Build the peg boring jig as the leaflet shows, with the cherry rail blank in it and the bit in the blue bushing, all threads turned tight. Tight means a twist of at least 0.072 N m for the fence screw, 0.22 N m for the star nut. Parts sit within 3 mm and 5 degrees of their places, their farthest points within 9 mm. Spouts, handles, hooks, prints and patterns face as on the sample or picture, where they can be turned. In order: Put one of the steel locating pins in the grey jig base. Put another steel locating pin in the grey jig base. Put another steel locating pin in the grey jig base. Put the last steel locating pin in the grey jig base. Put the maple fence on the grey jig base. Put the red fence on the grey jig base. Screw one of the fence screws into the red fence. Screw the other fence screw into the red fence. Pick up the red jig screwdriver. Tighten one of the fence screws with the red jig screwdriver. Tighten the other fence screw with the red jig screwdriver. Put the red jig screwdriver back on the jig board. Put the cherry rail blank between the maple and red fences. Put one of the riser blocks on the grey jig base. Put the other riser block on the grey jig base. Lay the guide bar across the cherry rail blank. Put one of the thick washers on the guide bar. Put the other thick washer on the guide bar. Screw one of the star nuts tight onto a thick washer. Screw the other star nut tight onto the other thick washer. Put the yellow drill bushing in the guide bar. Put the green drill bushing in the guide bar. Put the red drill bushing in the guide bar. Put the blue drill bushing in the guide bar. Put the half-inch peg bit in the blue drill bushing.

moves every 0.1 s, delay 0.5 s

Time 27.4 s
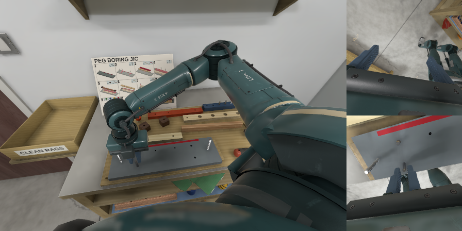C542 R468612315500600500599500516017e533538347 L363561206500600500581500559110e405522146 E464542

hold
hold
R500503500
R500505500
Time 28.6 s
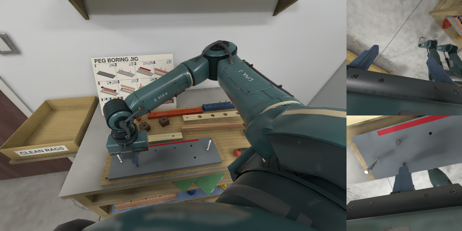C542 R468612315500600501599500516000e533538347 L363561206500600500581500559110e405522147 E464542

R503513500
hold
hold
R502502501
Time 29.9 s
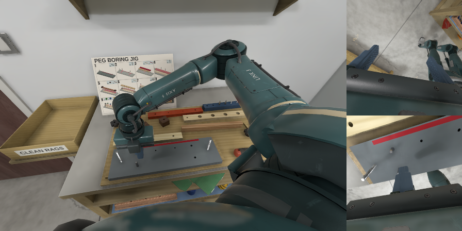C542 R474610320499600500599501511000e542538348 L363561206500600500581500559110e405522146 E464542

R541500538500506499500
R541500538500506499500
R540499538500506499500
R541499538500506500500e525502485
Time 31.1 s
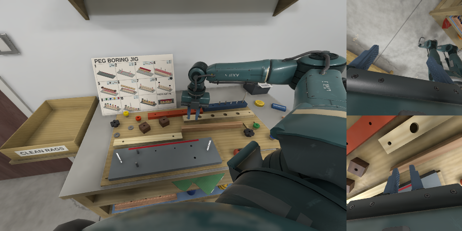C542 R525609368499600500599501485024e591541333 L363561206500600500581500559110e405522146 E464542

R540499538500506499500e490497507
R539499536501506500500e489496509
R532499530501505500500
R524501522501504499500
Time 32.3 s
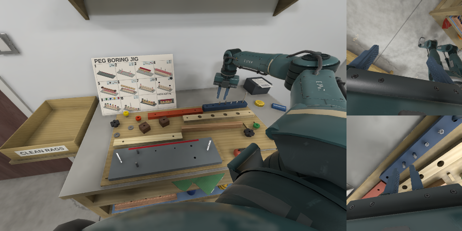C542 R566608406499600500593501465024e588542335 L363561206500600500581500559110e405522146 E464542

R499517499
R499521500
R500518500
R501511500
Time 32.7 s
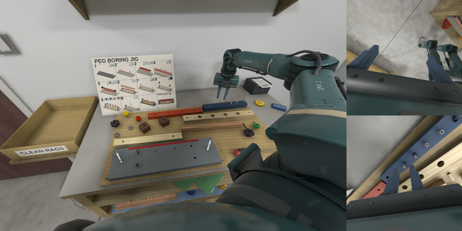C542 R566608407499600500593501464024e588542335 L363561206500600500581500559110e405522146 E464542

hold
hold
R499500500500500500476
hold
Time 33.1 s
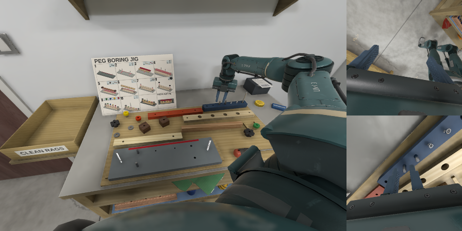C542 R566615406500600500593501464024e587544336 L363561206500600500581500559110e405522146 E464542

hold
hold
hold
hold
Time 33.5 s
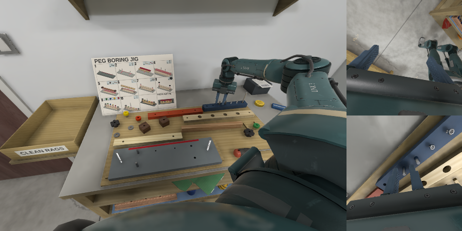C542 R566617406499600500593501464024e587544336 L363561206500600500581500559110e405522146 E464542

hold
hold
R500488500
R498478497500498500500
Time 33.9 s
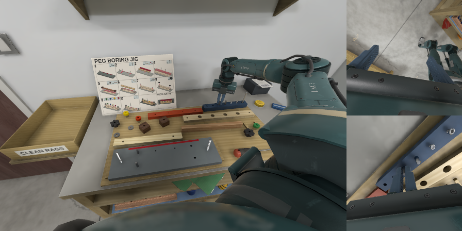C542 R566617406499600500593501464007e587544336 L363561206500600500581500559110e405522146 E464542

R489477485500495500500
R481484470500492500500
R474491461500491500500
R471496457500491500500
R470499455499491500500
R470500454499491500500
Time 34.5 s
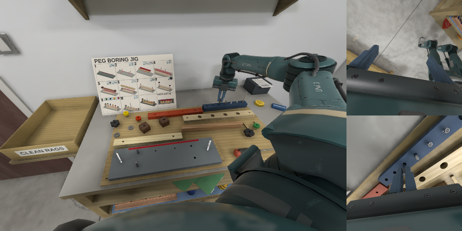C542 R565611405499600500594501466007e588543335 L363561206500600500581500559110e405522146 E464542

R469500454499490501500
R469500455499490501500
R470500455499491500500
R470500455499491500500
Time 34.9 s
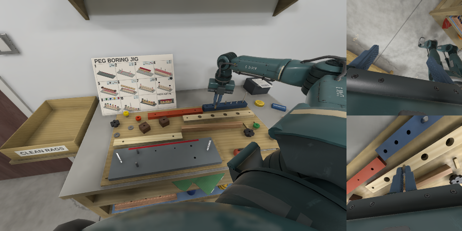C542 R554608389500600501598500479007e597543329 L363561206500600500581500559110e405522146 E464542

R469501455499491501500
R469503455499491501500
R470505455500491500500e489495511 Le500500500
R471507458500491500500
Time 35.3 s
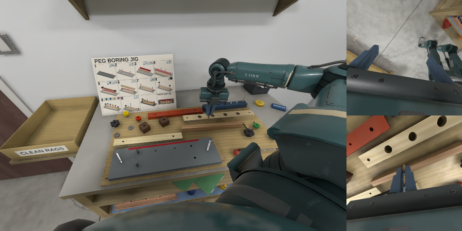C542 R542607370500600501600500493007e601544324 L363561206500600500581500559110e405522146 E464542

R477507466500492500500
R484508476499495501500
R492505488499498501500
hold
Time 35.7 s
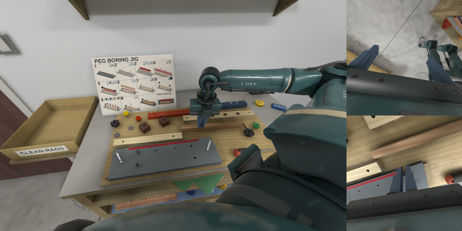C542 R529608350500600500600500506007e600544326 L363561206500600500581500559110e405522146 E464542

hold
hold
R500504500
R500509500
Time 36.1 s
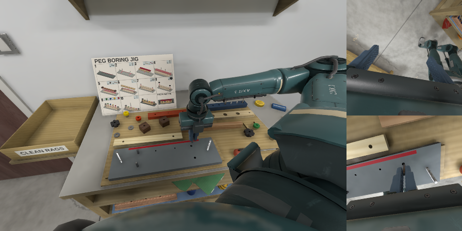C542 R520611337500600501599500515007e594543331 L363561206500600500581500559110e405522146 E464542

R501510501
R501508501
R500506500
R500505500
R501505500
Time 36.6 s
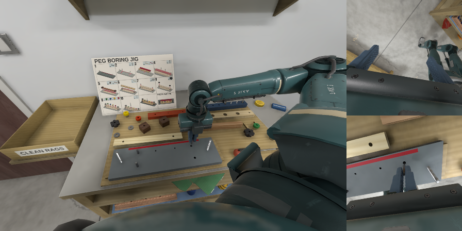C542 R520612337499600500599501515007e594543331 L363561206500600500581500559110e405522146 E464542

R501506500
R501506500
hold
hold
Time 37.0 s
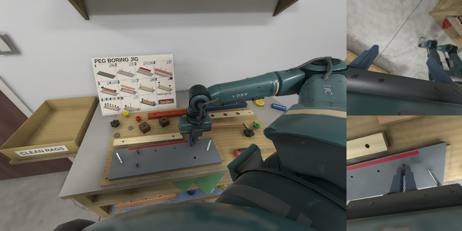C542 R520616337499600500599501515007e593544332 L363561206500600500581500559110e405522146 E464542

R501502500
R500500500500500500510
hold
hold
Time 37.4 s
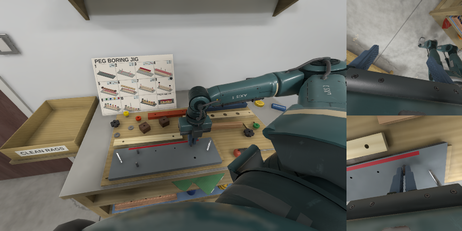C542 R520617338499600500599501515007e593544332 L363562206500600500581500559110e405522146 E464542

hold
R500499500
R500494500
R500489500
R500487500
R500489500
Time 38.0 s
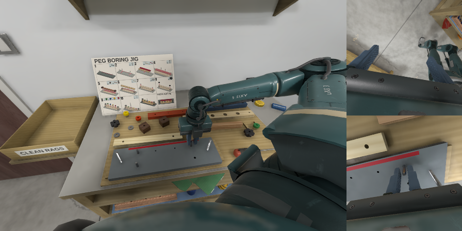C542 R520617337499600500599501515017e593544332 L363561206500600500581500559110e405522146 E464542

R500494500
hold
hold
R500500500500500499484
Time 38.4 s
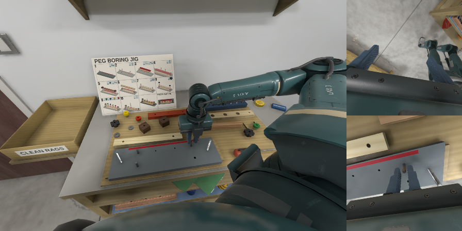C542 R520614337499600500599501515017e594544331 L363561206500600500581500559110e405522146 E464542

hold
hold
hold
hold
R500502500
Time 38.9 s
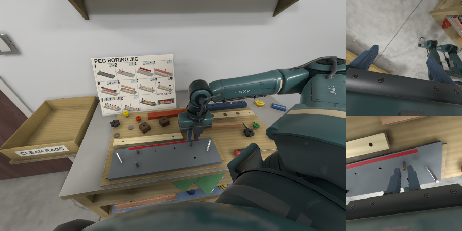C542 R520611337499600500599501515017e594543331 L363561206500600500581500559110e405522146 E464542

R500505500
R500506500
R501506500499500500500
R502508499
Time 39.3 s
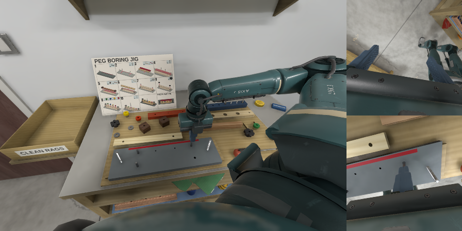C542 R520611337500600500599500515000e594543331 L363561206500600500581500559110e405522146 E464542

R502511499
R502512499
R502513500
R503515500
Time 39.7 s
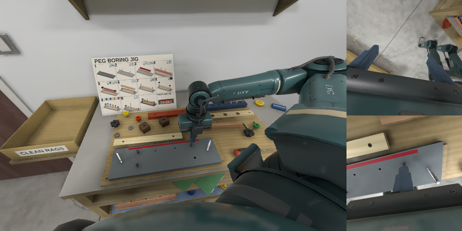C542 R520612337500600501599500515000e594543332 L363561206500600500581500559110e405522146 E464542

R503515500
R503513499
hold
hold
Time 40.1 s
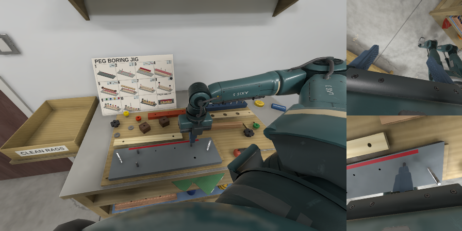C542 R520614338499600500599500516000e594544332 L363562206500600500581500559110e405522147 E464542

R502501500
R504492504500501500500
R513486518501503500500
R524485531500504500524
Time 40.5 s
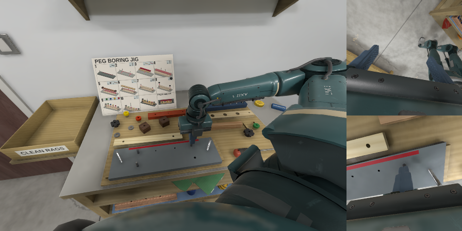C542 R520615338499600501599501516000e594544332 L363562206500600500581500559110e405522147 E464542

R531491540500505500500
R535497544500505500500
R536499545500504500500
R535499545500504499500
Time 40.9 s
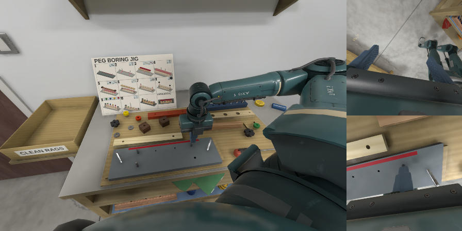C542 R521613338499600500599501515000e594544331 L363561206500600500581500559110e405522146 E464542

R535498545500505499500
R535499545500505499500
R535499545501504500500
R535499545501504500500
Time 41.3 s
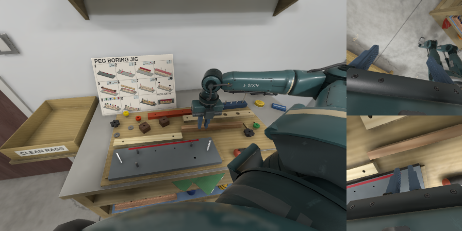C542 R535610356499600500600501508022e602545324 L363561206500600500581500559110e405522146 E464542

R535499545501504499500
R534499544500505499500e486494514 Le500500500
R534499545500505500500e481492517
R533498544501504500500
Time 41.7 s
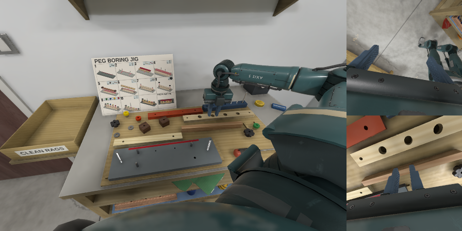C542 R549609375499600500600501501024e603545322 L363561206500600500581500559110e405522146 E464542

R528500536501503499500
R520501526501503499500
R510501514
R503500505
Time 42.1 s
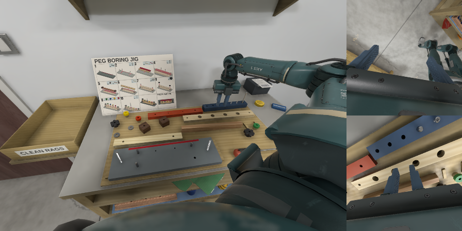C542 R564609394499600499600501494024e599544326 L363561206500600500581500559110e405522146 E464542

hold
hold
R500509500
R500517500
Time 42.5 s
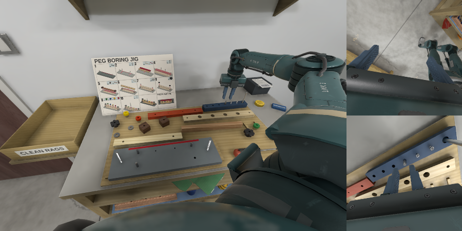C542 R575608407499600500599501490024e590542334 L363561206500600500581500559110e405522146 E464542

R500521501
R499518500
R500511500
hold
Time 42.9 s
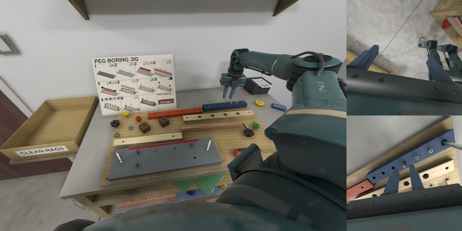C542 R575609408499600501599501490024e589543334 L363561206500600500581500559110e405522146 E464542

hold
R500500500500500500476
hold
hold
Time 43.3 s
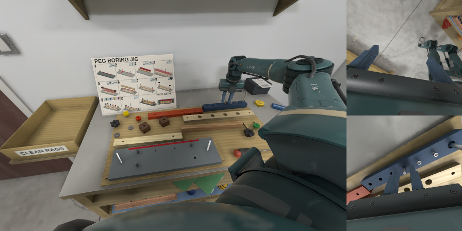C542 R575616408499600501599501490024e588545335 L363561206500600500581500559110e405522146 E464542

hold
hold
hold
hold
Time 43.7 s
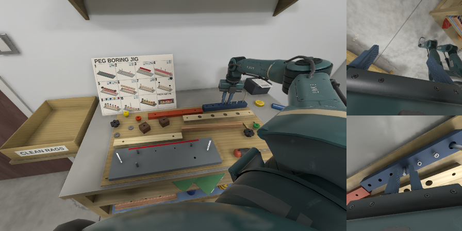C542 R575617408499600501599501490017e588545336 L363561206500600500581500559110e405522146 E464542

hold
R500489500
R498479498500499500500
R491476486500498500500
R482480471500497500500
R476485461500497500500
R473490457500496500500
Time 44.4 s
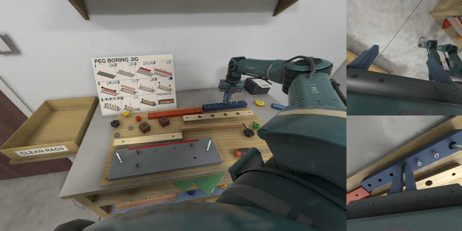C542 R575617408500600501599501490007e588545336 L363561206500600500581500559110e405522146 E464542

R472493455499496500500
R471493455499496501500
R471493455499497501500
R471494455499497500500
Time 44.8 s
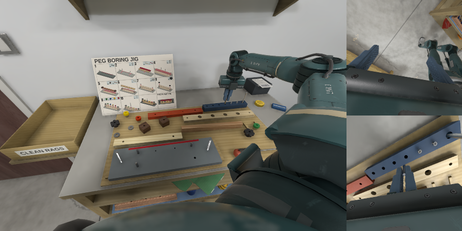C542 R571608402500600501600500492007e595543331 L363561206500600500581500559110e405522146 E464542

R472494455499496500500
R471494454499496500500
R471494454499496501500
R471494455499496501500
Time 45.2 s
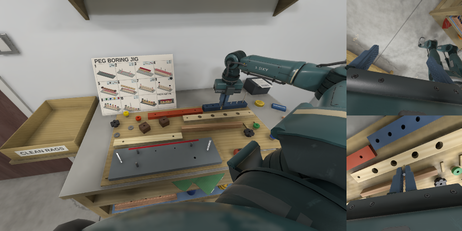C542 R560604383500600501600500498007e604545322 L363561206500600500581500559110e405522146 E464542

R472493455499497500500
R471494455499497500500
R471500455499496500500
R472508456499496500500
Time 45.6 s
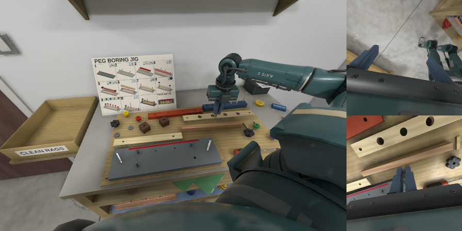C542 R548601364500600501600500503007e607546317 L363561206500600500581500559110e405522146 E464542

R474519460499496501500
R478527464499496501500e482496519 Le500501500
R483527473499497501500
R489521483500498501500
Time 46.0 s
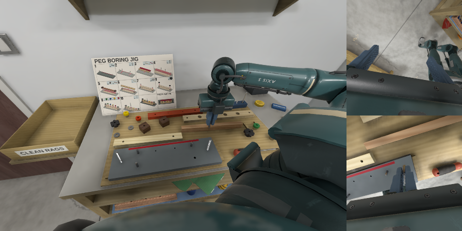C542 R536599345500600501600500508007e606545318 L363561206500600500581500559110e405522146 E464542

R495512490
hold
R500500500
hold
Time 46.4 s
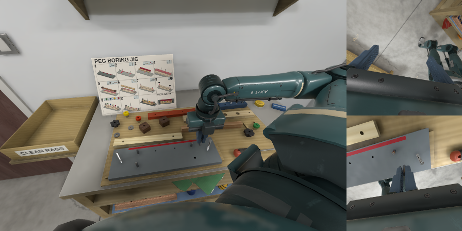C542 R525606328500600500599500514007e600544326 L363561206500600500581500559110e405522146 E464542

R500501501
R500505500
R500509500
R500510500
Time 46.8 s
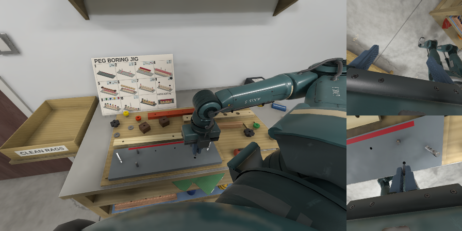C542 R522611323499600500599501516007e596543329 L363561206500600500581500559110e405522146 E464542

R500508501
R500506500
R500505500
R500505500
